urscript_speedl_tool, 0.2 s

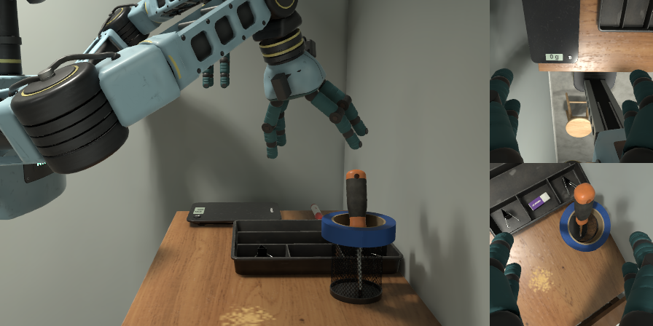R 103 99 778, 35 90 27, 85 -18 -50, 112, tips 19 -66 131, 19 66 131, -19 66 131, -19 -66 131. L -62 20 1183, 0 100 0, 0 0 -100, 112, tips 19 66 131, 19 -66 131, -19 -66 131, -19 66 131. Camera 1250, 0 17 99, 100 1 0

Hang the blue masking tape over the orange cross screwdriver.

halt
